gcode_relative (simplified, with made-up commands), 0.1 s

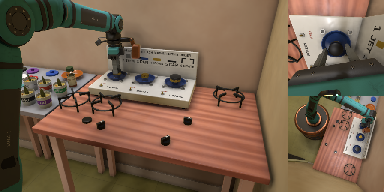R 779 225 95, 0 -1 -100, 81 58 0, 57. Camera 45 -569 522, 67 56 -48, 63 -77 -2

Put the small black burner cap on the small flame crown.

G91 G1 X-1.6 Y0.0 Z5.2
